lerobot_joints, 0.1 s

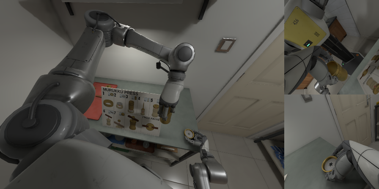R joints -14 14 -28 114 -1 -31 78, 504 -107 16, 36 77 -53, 91 -42 -1, 37, tips 13 15 134, 17 87 136, 7 48 68, -11 46 60. L joints 95 55 -93 113 -44 75 66, 384 79 318, 4 -14 -99, 100 10 3, 47, tips 13 -19 134, 26 -81 136, 7 -82 136, -11 -46 60. Torso joints 845. Base. Head 32 47. Camera 121 43 684, 58 36 -73, 53 -85 0
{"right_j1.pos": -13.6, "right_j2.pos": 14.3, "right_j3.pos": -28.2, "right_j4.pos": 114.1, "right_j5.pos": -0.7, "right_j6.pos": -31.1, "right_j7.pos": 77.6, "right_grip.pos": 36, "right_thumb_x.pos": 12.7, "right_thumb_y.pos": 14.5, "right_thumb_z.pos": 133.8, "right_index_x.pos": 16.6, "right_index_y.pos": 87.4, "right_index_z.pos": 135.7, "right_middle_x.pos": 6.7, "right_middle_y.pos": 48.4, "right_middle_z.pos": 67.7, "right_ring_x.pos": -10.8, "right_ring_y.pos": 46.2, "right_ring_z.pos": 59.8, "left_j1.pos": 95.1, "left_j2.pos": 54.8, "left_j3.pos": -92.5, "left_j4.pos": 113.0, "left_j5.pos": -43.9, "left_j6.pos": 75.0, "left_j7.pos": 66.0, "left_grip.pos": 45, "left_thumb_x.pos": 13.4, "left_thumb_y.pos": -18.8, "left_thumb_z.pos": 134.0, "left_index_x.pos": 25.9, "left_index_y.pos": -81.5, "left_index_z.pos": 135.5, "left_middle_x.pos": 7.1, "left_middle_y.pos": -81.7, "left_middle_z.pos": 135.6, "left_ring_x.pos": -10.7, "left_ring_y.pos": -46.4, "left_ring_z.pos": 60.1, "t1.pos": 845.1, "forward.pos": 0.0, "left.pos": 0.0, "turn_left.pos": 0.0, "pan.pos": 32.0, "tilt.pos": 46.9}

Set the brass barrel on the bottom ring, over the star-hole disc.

{"right_j1.pos": -13.8, "right_j2.pos": 14.2, "right_j3.pos": -28.1, "right_j4.pos": 113.5, "right_j5.pos": -1.0, "right_j6.pos": -30.2, "right_j7.pos": 77.3, "right_grip.pos": 22, "right_thumb_x.pos": 16.5, "right_thumb_y.pos": 41.7, "right_thumb_z.pos": 129.0, "right_index_x.pos": 19.0, "right_index_y.pos": 59.8, "right_index_z.pos": 130.6, "right_middle_x.pos": 6.7, "right_middle_y.pos": 48.2, "right_middle_z.pos": 67.9, "right_ring_x.pos": -10.8, "right_ring_y.pos": 46.1, "right_ring_z.pos": 60.2, "left_j1.pos": 95.8, "left_j2.pos": 43.8, "left_j3.pos": -93.5, "left_j4.pos": 101.8, "left_j5.pos": -42.9, "left_j6.pos": 76.7, "left_j7.pos": 65.1, "left_grip.pos": 31, "left_thumb_x.pos": 14.4, "left_thumb_y.pos": -42.8, "left_thumb_z.pos": 129.0, "left_index_x.pos": 24.8, "left_index_y.pos": -69.9, "left_index_z.pos": 133.5, "left_middle_x.pos": 6.8, "left_middle_y.pos": -69.1, "left_middle_z.pos": 132.3, "left_ring_x.pos": -10.7, "left_ring_y.pos": -45.6, "left_ring_z.pos": 60.8, "t1.pos": 845.7, "forward.pos": 0.1, "left.pos": 0.2, "turn_left.pos": 0.0, "pan.pos": 32.0, "tilt.pos": 46.9}
